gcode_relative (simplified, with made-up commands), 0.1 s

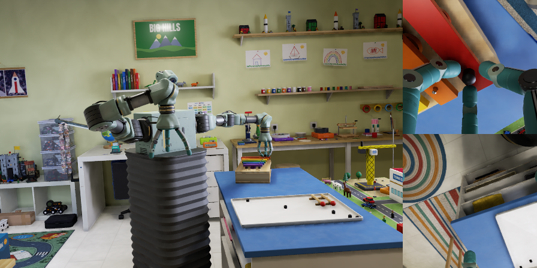R 443 -274 331, 0 0 -100, 0 100 0, 142, tips 0 -82 147, 71 41 147, -71 41 147. L -16 819 118, -1 -1 -100, -55 84 -1, 25, tips 0 20 147, 18 -10 146, -18 -10 146. Base. Camera 1637 -1097 557, -77 63 -11, 64 77 -5

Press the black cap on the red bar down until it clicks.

T2 G91 G1 X0.0 Y0.0 Z0.0 A0.0 B0.0 C0.0 S27.3
